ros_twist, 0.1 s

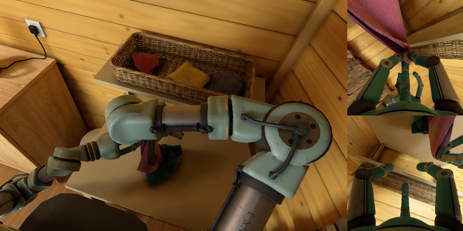R 463 -85 368, 59 -17 -79, 27 96 -1, 57, tips 0 -36 146, 32 18 147, -31 18 146. L 460 -3 271, 70 -70 -12, 71 70 1, 1, tips 0 14 147, 5 -2 149, -5 -2 149. Base. Camera 118 -174 874, 60 13 -79, 29 -95 7

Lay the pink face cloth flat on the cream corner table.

right_twist: {linear: {x: -0.003, y: -0.011, z: -0.009}, angular: {x: -0.08, y: -0.03, z: 0.29}}
right_gripper: {position: 0.057}
right_thumb: {thumb_x: 0.000, thumb_y: 0.000, thumb_z: 0.000}
right_index: {index_x: 0.000, index_y: 0.000, index_z: 0.000}
right_middle: {middle_x: 0.000, middle_y: 0.000, middle_z: 0.000}
left_twist: {linear: {x: 0.005, y: 0.060, z: 0.026}, angular: {x: 0.22, y: 0.17, z: -0.18}}
left_gripper: {position: 0.019}
left_thumb: {thumb_x: 0.000, thumb_y: 0.000, thumb_z: 0.000}
left_index: {index_x: 0.000, index_y: 0.000, index_z: 0.000}
left_middle: {middle_x: 0.000, middle_y: 0.000, middle_z: 0.000}
cmd_vel: {linear: {x: 0.000, y: 0.000}, angular: {z: 0.00}}
